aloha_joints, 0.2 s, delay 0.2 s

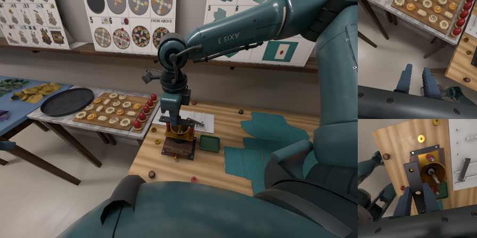R joints 124 34 -114 116 -66 75 15, 376 -110 238, -1 0 -100, 85 -53 0, 24. L joints 63 90 -44 131 -89 77 25, 394 326 279, 47 -15 -87, -30 -95 1, 23. Torso joints 440. Base. Head -20 46. Camera 105 -27 529, 66 -24 -72, -34 -94 0
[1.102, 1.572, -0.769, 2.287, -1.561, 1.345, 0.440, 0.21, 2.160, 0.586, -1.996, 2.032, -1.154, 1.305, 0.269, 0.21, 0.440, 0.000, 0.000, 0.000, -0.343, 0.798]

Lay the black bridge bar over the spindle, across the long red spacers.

[1.102, 1.570, -0.769, 2.286, -1.563, 1.346, 0.441, 0.21, 2.144, 0.601, -2.003, 1.996, -1.164, 1.314, 0.224, 0.00, 0.440, 0.000, 0.000, 0.000, -0.342, 0.798]
